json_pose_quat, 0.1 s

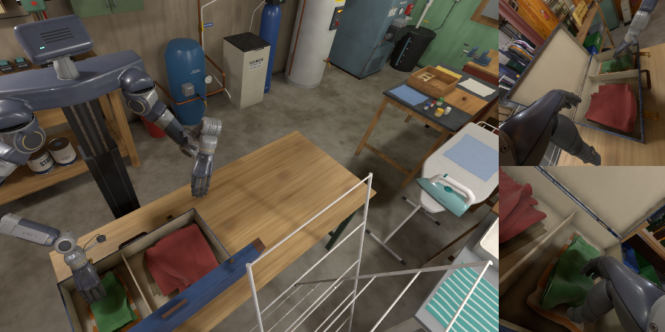R 463 -240 73, 0 0 -100, 100 -3 0, 72, tips 15 4 124, 21 88 125, 4 93 125, -13 93 121, -28 98 105. L 454 249 383, 0 0 -100, -65 76 0, 96, tips 15 13 123, 21 -106 124, 4 -107 125, -12 -107 122, -28 -104 102. Base. Camera 1068 -73 1235, -49 47 -73, 62 78 9
{"right": {"position": [0.463, -0.240, 0.073], "rotation": [0.001, -0.716, -0.698, -0.001], "gripper": 0.072, "thumb": [0.015, 0.004, 0.124], "index": [0.021, 0.088, 0.125], "middle": [0.004, 0.093, 0.125], "ring": [-0.013, 0.093, 0.121], "little": [-0.028, 0.098, 0.105]}, "left": {"position": [0.454, 0.249, 0.383], "rotation": [0.002, -0.343, 0.939, 0.000], "gripper": 0.096, "thumb": [0.015, 0.013, 0.123], "index": [0.021, -0.106, 0.124], "middle": [0.004, -0.107, 0.125], "ring": [-0.012, -0.107, 0.122], "little": [-0.028, -0.104, 0.102]}, "base": [0.000, 0.000, 0.000]}

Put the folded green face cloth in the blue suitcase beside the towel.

{"right": {"position": [0.463, -0.240, 0.066], "rotation": [0.001, -0.707, -0.707, 0.000], "gripper": 0.062, "thumb": [0.015, 0.009, 0.124], "index": [0.021, 0.082, 0.125], "middle": [0.004, 0.088, 0.125], "ring": [-0.013, 0.087, 0.121], "little": [-0.027, 0.098, 0.105]}, "left": {"index": [0.021, -0.107, 0.123]}}
